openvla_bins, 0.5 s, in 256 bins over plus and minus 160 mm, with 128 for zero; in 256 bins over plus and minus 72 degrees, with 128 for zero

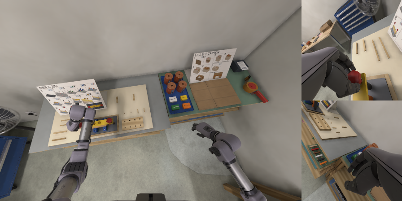R 320 221 712, 0 41 91, -57 -75 34, 22, tips 15 29 124, 22 66 126, 5 65 125, -11 40 66, -27 38 60. L -535 183 763, 0 41 91, 85 -48 22, 31, tips 15 -21 124, 22 -68 125, 5 -66 124, -11 -40 60, -27 -37 55. Base. Head 0 66. Camera 928, 0 -41 -91

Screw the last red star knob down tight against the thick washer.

128 128 128 128 128 128 57 128 128 128 128 128 128 128 128 128 128 128 128 128 128 128 129 127 128 128 145 166 44 127 142 132 128 121 130 128 121 130 128 127 126 128 127 126 128 128 128 128 128
